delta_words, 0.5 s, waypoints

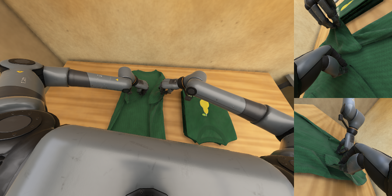R 102 540 325, -17 98 6, -91 -18 37, 0, tips 15 39 124, 24 50 125, 6 50 125, -13 48 121. L -35 615 364, -11 99 -3, -96 -11 -26, 0, tips 17 -37 124, 24 -52 126, 6 -53 125, -14 -59 121. Base. Head 9 62. Camera 643, 0 88 47, 100 0 0

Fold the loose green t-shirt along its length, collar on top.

R right 0 tipaway 0t508541477i498475486m500486492r499501500 L left 3 up 7t504466485i498522490m500512495r501511500 B500500499 E500498
